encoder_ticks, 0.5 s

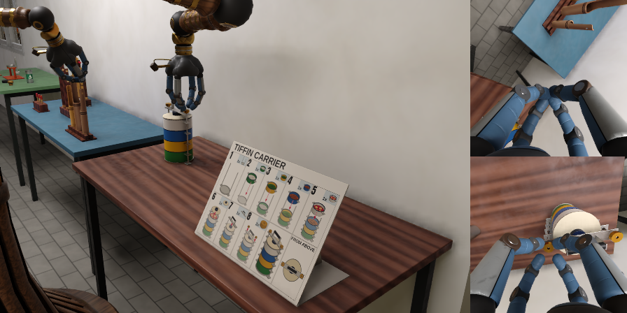R joints 31 76 -99 96 74 -83 48, 673 -69 230, 1 0 -100, 95 32 0, 29, tips 0 -24 178, 24 0 178, 0 24 179, -24 0 179. L joints 87 74 -112 140 29 -80 -46, 556 394 293, 54 18 -82, 17 93 32, 5, tips 0 13 175, 7 0 175, -1 -12 174, -8 1 175. Torso joints 402. Base. Camera -442 -1136 581, 75 57 -34, 60 -80 0
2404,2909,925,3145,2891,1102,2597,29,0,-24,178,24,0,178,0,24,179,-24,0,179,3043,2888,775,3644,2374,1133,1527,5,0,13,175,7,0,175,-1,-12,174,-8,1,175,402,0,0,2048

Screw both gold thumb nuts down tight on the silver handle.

2404,2912,929,3146,2895,1098,2598,29,0,-23,179,24,0,178,0,24,179,-24,0,179,3043,2888,775,3644,2375,1133,1527,12,0,17,177,8,1,176,-1,-15,176,-10,0,177,402,0,0,2048
